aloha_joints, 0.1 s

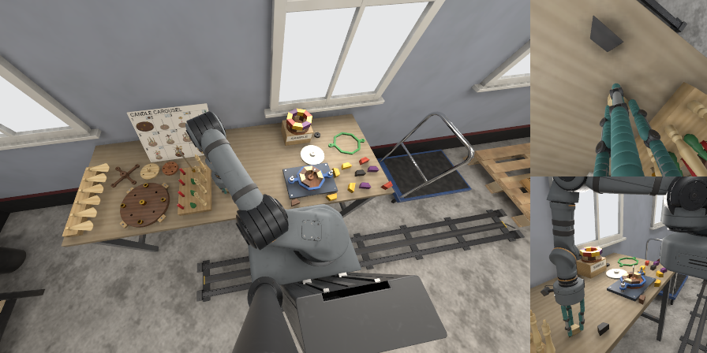R joints -73 48 72 103 0 7 129, 414 292 32, -1 0 -100, -95 31 1, 38. Torso joints 904. Base. Camera 3 159 938, 46 -7 -89, -16 -99 0
[-1.272, 0.845, 1.258, 1.791, 0.008, 0.115, 2.243, 0.29, 0.904, 0.000, 0.000, 0.000]

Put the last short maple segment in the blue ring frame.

[-1.279, 0.853, 1.232, 1.818, 0.010, 0.112, 2.240, 0.22, 0.904, 0.000, 0.000, 0.000]
